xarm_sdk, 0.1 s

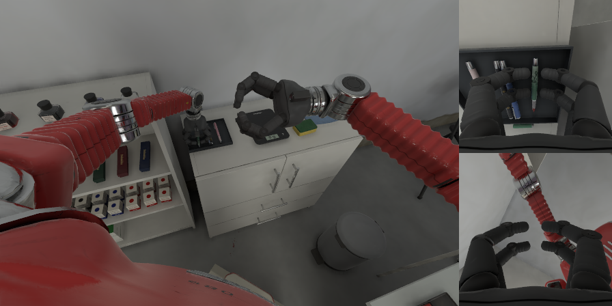R 377 180 1227, -60 80 -2, -65 -50 -56, 17, tips 18 -17 131, 18 17 131, -18 17 131, -18 -17 131. L 572 457 810, 0 1 -100, -64 77 0, 15, tips 19 15 131, 18 -15 130, -18 -15 130, -18 15 131. Camera 84 36 1489, 56 30 -77, 47 -88 0
right.set_servo_cartesian([376.7, 179.9, 1227.4, -92.3, 55.7, 34.7])
right.set_gripper_position(118)
right.move_thumb(18.3, -16.8, 130.7)
right.move_index(18.4, 16.7, 130.7)
right.move_middle(-18.4, 16.5, 130.5)
right.move_ring(-18.4, -16.7, 130.6)
left.set_servo_cartesian([572.4, 456.6, 810.2, 179.8, 0.3, -140.2])
left.set_gripper_position(98)
left.move_thumb(18.6, 15.1, 130.9)
left.move_index(18.4, -15.5, 130.5)
left.move_middle(-18.4, -15.4, 130.4)
left.move_ring(-18.4, 15.2, 130.8)

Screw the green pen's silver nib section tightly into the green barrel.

right.set_servo_cartesian([376.4, 180.0, 1227.5, -92.4, 55.6, 34.7])
right.set_gripper_position(123)
right.move_thumb(18.3, -16.7, 130.8)
right.move_index(18.4, 17.0, 130.8)
right.move_middle(-18.4, 16.8, 130.6)
right.move_ring(-18.4, -16.9, 130.7)
left.set_servo_cartesian([573.4, 449.9, 836.6, 179.8, 0.2, -140.3])
left.set_gripper_position(95)
left.move_thumb(18.6, 14.8, 130.7)
left.move_index(18.4, -14.8, 130.7)
left.move_middle(-18.4, -14.8, 130.7)
left.move_ring(-18.4, 15.5, 130.9)
